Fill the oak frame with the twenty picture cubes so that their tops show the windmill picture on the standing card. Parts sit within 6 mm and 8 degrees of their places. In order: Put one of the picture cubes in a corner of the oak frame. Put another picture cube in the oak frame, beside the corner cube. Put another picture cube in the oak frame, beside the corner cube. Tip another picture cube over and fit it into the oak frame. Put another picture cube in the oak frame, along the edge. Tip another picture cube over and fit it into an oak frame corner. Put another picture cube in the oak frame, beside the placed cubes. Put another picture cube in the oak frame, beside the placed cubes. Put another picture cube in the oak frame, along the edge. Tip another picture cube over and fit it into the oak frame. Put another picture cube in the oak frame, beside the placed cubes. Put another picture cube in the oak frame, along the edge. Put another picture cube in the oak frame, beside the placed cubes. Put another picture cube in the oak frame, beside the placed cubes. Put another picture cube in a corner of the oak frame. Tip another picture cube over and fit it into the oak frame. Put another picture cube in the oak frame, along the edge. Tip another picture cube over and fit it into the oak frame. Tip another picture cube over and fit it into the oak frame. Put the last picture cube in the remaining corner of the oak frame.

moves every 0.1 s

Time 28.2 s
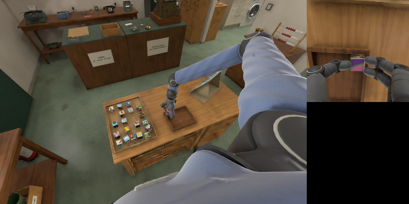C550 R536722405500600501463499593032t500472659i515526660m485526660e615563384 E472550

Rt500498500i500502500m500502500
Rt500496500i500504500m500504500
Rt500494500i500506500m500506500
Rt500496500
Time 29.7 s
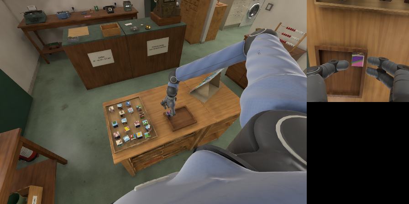C550 R535713404499600501459499591044t500466659i515533660m485533660e618560382 E472550

R481485491500484500500e487494507
R472492487500476499500e475495513
R464497484500468499500e472505513
R458499480500462499500e471513512
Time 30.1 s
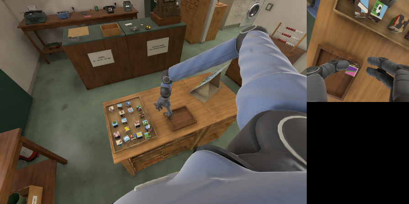C550 R521711398500600501425499566044t500466659i515533660m485533660e610559387 E472550

R455499479500460500500e464508514
R454499478500459500500e456502516
R453500478500458500500e452499516
R456504479500460499500
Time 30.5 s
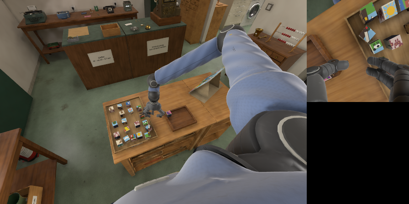C550 R501712389500600500400500508044t500466659i515533660m485533660e591560394 E472550

R458507481500462500500
R466511484500469500500
R474513487500476500500e472515503
R483510491500485500500e487518500
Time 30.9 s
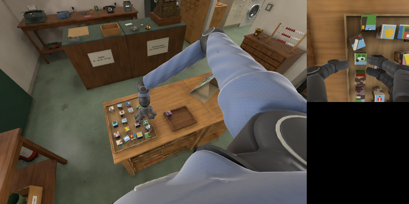C550 R488718383501600500407500465044t500466659i515533660m485533660e574564397 E472550

R492506495500493501500e498515498
R497502497500497501500e502507499
Re502504499
R499499499
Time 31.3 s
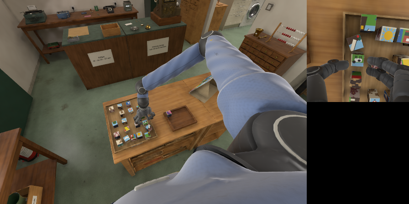C550 R486718382500600500408500460044t500466659i515533660m485533660e573567397 E472550

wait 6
R500498499
hold
hold
R500499499
hold
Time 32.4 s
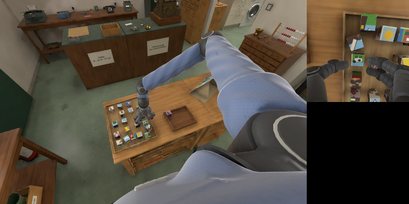C550 R486719383500600500408500461044t500466659i515533660m485533660e573567397 E472550

R500503499
R500512498501500499500
R501515498
R500510498
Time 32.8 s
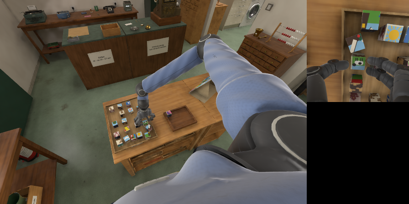C550 R487724383501600500408501461044t500466659i515533660m485533660e571571397 E472550

R500504499
hold
hold
hold
Rt500507500i500491500m500491500
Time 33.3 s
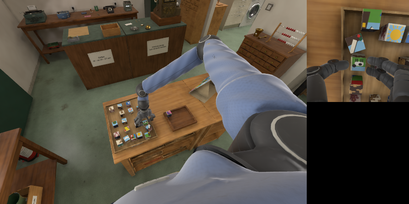C550 R486725383500600500408501461044t500466659i515533660m485532660e571572396 E472550

Ri500488500m500488500
hold
Rt500501500i500498500m500499500
Rt500502498i500499498m500500498
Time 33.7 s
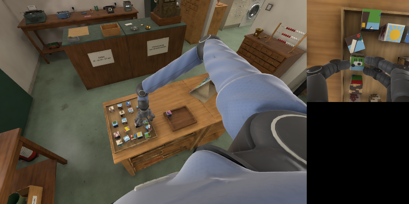C550 R486724383500600500408501461032t500470660i515525661m485525661e571571397 E472550

Rt500505497i500498498m500499498
Rt500506497i500496498m500496498
hold
Rt500507497i500494498m500494499
hold
R500496499
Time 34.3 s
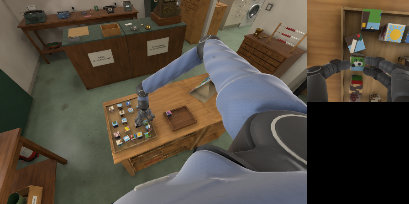C550 R487724383500600500408501461032t500471659i515525660m485525660e571571397 E472550

R500492499
R499483499500499500500e502490501
R500472498e505482502
R503468498500495500500e509478502
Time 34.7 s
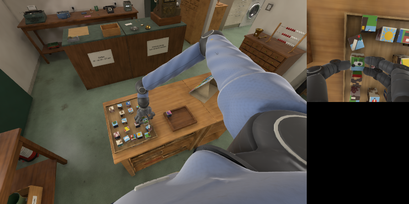C550 R487716383500600501409500459032t500471659i515525660m485525660e573566397 E472550

R507471500500488500500
R512478502500480499500
R518489503500471499500
R521495505500463500500e516488497
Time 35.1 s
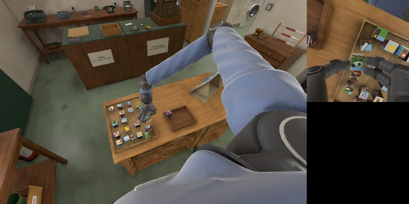C550 R492708384500600501425501434032t500471659i515525660m485525660e579558397 E472550

R525498504500459500500e518486497
R526498505500457499500e517487497
R527499504500457499500e518489496
R526498505500458500500e518486496
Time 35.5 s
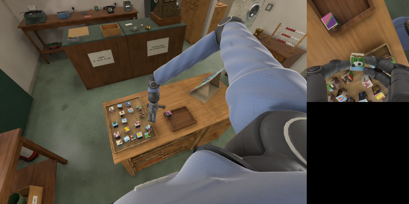C550 R505709387500600500488500401032t500471659i515525660m485525660e587553395 E472550

R525499504500459500500e517488496
R525498505500458500500e517488496
R525498504500459499500e516489495
R525498504500459499500e515489495
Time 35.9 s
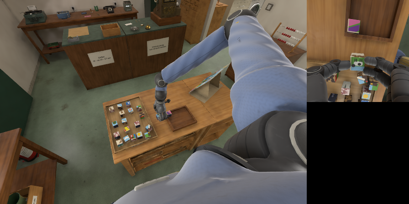C550 R516708389500600500550500414032t500471659i515525660m485525660e594546394 E472550

R525499505500459500500e515490495
R525499505500459500500e514490495
R525497506501459500500e513488495
R525499504501459500500e515492494
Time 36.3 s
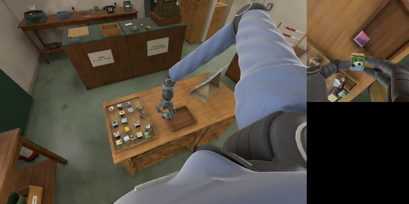C550 R528708392500600500592500461032t500471659i515525660m485525660e600540391 E472550

R524498504500460500500e518495493
R524499504500461499500e523500491
R522499504501464500500e531511487
R519499503500468500500
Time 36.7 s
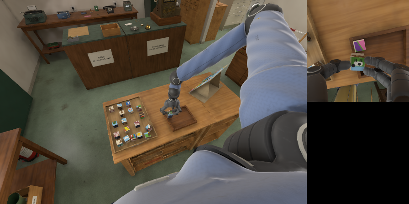C550 R538708394500600500598500518032t500471659i515525660m485525660e610540387 E472550

R515500501500476499500e530521486
R508500501501485499500e529526487
R506502499500493500500e517517491
R500500500500497500500e508510496
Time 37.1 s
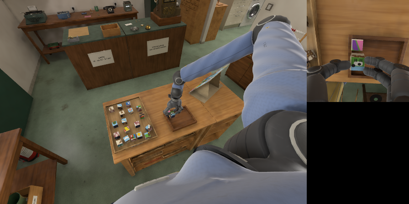C550 R541710395500600500593500538032t500471659i515525660m485525660e620548382 E472550

Re505509497
R499499499
Re505506497
hold
